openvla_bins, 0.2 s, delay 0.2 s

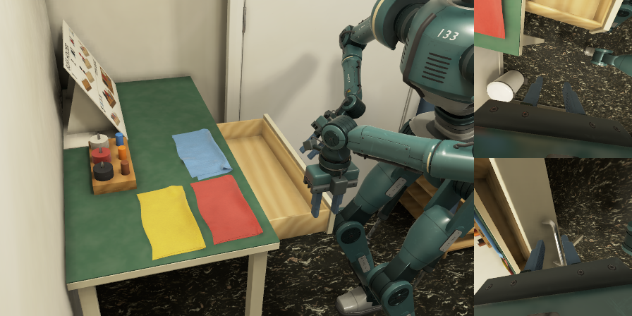R 233 -19 1587, -68 70 22, 67 46 58, 34. L 205 120 1118, -5 83 55, 95 -13 28, 40. Base. Camera 1583, 4 -83 -55

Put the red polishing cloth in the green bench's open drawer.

124 112 112 131 133 121 78 127 125 132 129 127 130 92 128 128 128
